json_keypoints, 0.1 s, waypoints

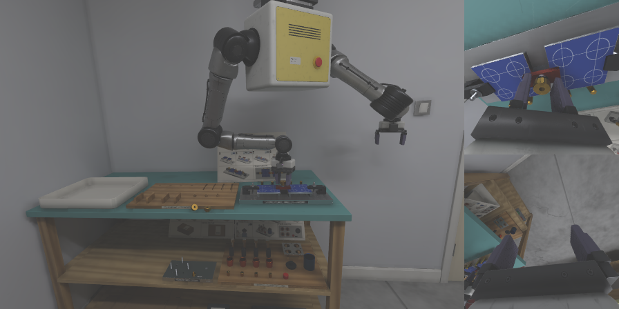R -119 -560 1037, 1 0 -100, -76 -65 -1, 94. L 25 0 900, -1 0 -100, 86 51 -1, 36. Base. Camera -714 638 1228, 87 -45 -20, -47 -88 -4
{"right": {"points": [-119.6, -560.7, 1157.4, -75.4, -523.4, 1037.8, -162.1, -597.3, 1037.0]}, "left": {"points": [25.7, 0.1, 1019.6, 48.9, 14.5, 899.4, 0.7, -14.4, 899.7]}, "base": [0.0, 0.0, 0.000]}

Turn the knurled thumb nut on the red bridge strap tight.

{"right": {"points": [-119.6, -560.3, 1156.7, -75.5, -522.9, 1037.2, -162.5, -596.6, 1036.3]}, "left": {"points": [24.1, 1.5, 1020.2, 31.5, 27.8, 900.0, 15.5, -26.0, 900.3]}, "base": [0.2, 0.1, -0.001]}
